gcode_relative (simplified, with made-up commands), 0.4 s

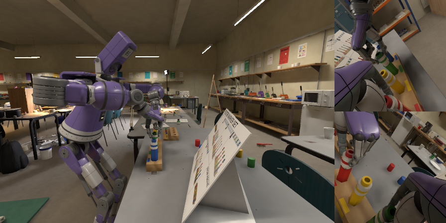R 456 -192 952, 0 1 -100, 78 63 1, 16, tips 15 24 124, 15 64 125, 6 45 63, -10 42 56. L 415 -38 948, 4 -1 -100, -31 95 -2, 13, tips 16 -27 124, 16 -66 125, 7 -45 63, -10 -43 56. Base. Camera 642 -903 1181, -17 97 -15, 99 17 -1

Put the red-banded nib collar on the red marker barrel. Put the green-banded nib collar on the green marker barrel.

T1 G91 G1 X-0.1 Y1.2 Z0.2 A0.1 B-0.1 C11.9 S0.5
T2 G91 G1 X0.0 Y0.0 Z0.0 A0.0 B0.0 C0.0 S0.3
T2 M100 (thumb) -1.2 -0.2 -0.1
